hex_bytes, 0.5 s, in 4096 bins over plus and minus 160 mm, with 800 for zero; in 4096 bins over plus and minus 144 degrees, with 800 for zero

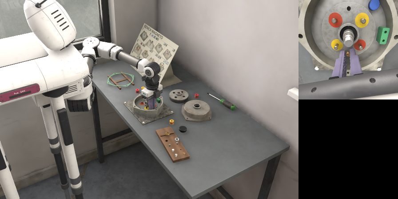R 11 1023 1398, 0 100 0, 72 0 70, 9. Base. Camera 1065, 0 57 82, 100 0 0

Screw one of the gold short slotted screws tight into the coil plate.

7F87FA80480180099BFFF800800800
